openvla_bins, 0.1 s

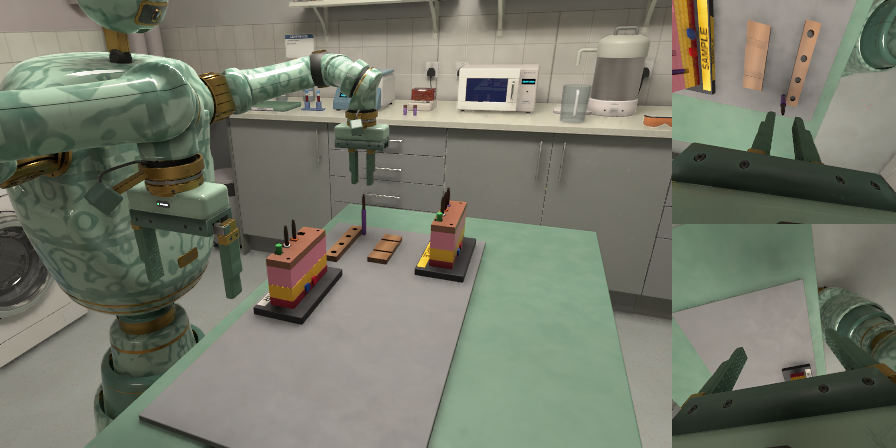R -178 67 578, 4 92 39, -92 -12 37, 110. L 60 -102 1049, 3 92 39, -92 -12 37, 25. Base. Camera 468, -3 -92 -39

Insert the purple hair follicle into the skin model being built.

128 128 128 128 128 128 255 128 128 128 128 128 128 59 128 128 128
